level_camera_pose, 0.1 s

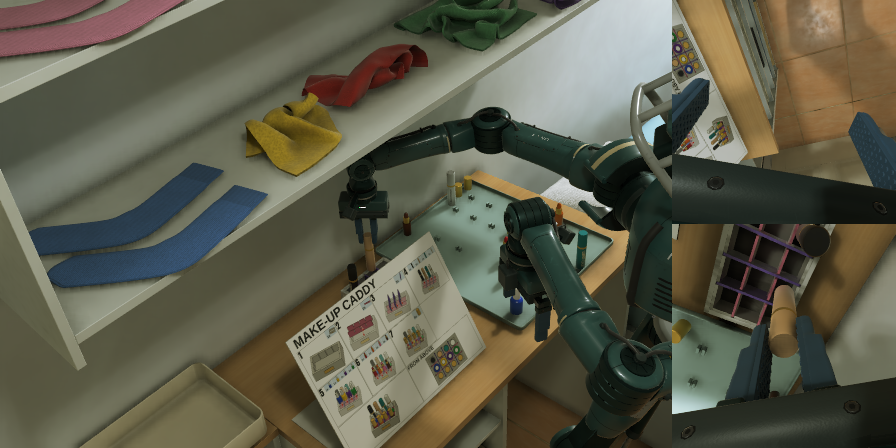R -63 1200 1502, 0 100 0, -99 0 15, 20. L 216 1032 1042, 0 100 0, 29 0 -96, 110. Base. Camera 1362, -7 61 79, 99 12 0
R484800626500600500401500515020 L554758510500600500529500404110 B500500500

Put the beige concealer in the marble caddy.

R480802621500600500401500516000
